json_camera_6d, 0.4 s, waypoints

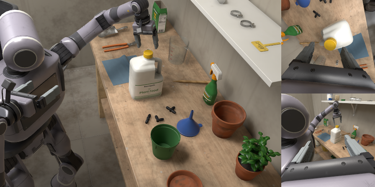R -314 -17 945, 39 -48 78, 92 16 -36, 94. L 34 -233 1412, 18 72 67, -92 -11 37, 78. Camera 2001, 5 -72 -69
{"right": {"position": [-0.314, -0.017, 0.945], "rotation": [-0.053, -0.861, -0.506, 0.919, 0.157, -0.363], "gripper": 0.094}, "left": {"position": [0.034, -0.233, 1.412], "rotation": [-0.342, 0.683, -0.645, -0.923, -0.114, 0.369], "gripper": 0.078}}

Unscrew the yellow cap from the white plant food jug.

{"right": {"position": [-0.314, -0.016, 0.945], "rotation": [-0.053, -0.861, -0.506, 0.918, 0.157, -0.363], "gripper": 0.094}, "left": {"position": [0.038, -0.234, 1.422], "rotation": [-0.349, 0.719, -0.601, -0.919, -0.140, 0.368], "gripper": 0.078}}
